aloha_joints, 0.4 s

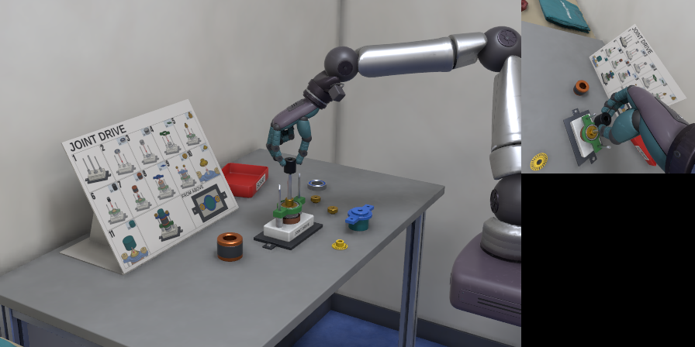R joints 57 42 91 97 -42 49 1, 542 101 195, 0 0 -100, 79 61 0, 21, tips 15 26 124, 24 62 125, 7 62 126, -10 42 57, -22 42 51. Torso joints 601. Base. Camera -253 1469 749, 50 -79 -35, -84 -54 0
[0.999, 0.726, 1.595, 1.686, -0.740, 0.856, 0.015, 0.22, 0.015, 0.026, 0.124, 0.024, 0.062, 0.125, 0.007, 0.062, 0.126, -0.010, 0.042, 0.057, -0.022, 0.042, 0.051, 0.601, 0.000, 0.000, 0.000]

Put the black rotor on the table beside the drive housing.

[0.841, 0.709, 1.548, 1.819, -0.785, 0.728, 0.091, 0.05, 0.016, 0.037, 0.121, 0.023, 0.058, 0.124, 0.006, 0.055, 0.123, -0.010, 0.043, 0.056, -0.021, 0.042, 0.051, 0.601, 0.000, 0.000, 0.000]
